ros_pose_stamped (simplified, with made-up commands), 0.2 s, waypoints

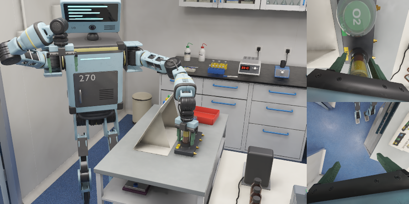R 389 -187 432, 0 0 -100, 0 100 0, 110. L 594 385 68, -1 0 -100, 77 64 0, 66. Base. Camera 1934 -202 840, -89 27 -36, 29 96 1
right_pose: {position: {x: 0.3889, y: -0.1871, z: 0.4318}, orientation: {x: 0.001, y: -1.000, z: -0.002, w: 0.001}}
right_gripper: {position: 0.1100}
left_pose: {position: {x: 0.5937, y: 0.3852, z: 0.0679}, orientation: {x: -0.427, y: -0.904, z: -0.001, w: 0.004}}
left_gripper: {position: 0.0661}
base: {forward: 0.0000, left: 0.0000, turn_left: 0.000}

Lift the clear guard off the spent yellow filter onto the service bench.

right_pose: {position: {x: 0.3886, y: -0.1873, z: 0.4327}, orientation: {x: 0.000, y: -1.000, z: 0.000, w: 0.000}}
left_pose: {position: {x: 0.5933, y: 0.3864, z: 0.0685}, orientation: {x: -0.431, y: -0.902, z: 0.000, w: 0.005}}
base: {forward: 0.0001, left: -0.0002, turn_left: 0.001}
